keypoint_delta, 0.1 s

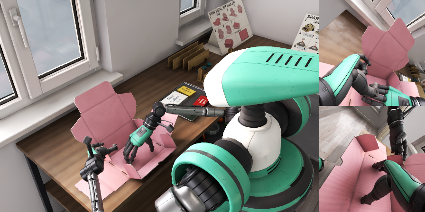R -86 984 950, -2 100 -1, -79 -2 -61, 96, tips 15 -11 122, 21 106 124, 4 110 125, -13 107 121, -28 104 102. L -213 897 928, 57 26 78, 80 -37 -47, 38, tips 15 -11 113, 16 -84 114, 7 -43 74, -10 -40 66, -21 -39 60. Base. Camera 998, 0 60 80, 100 1 0

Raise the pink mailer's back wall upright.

R501515502499499495510503503t500503500m500496502r500500500l500500500 L521512480495483508504484503t499500500i498502500m499499500r500500500l500500500 B500500500
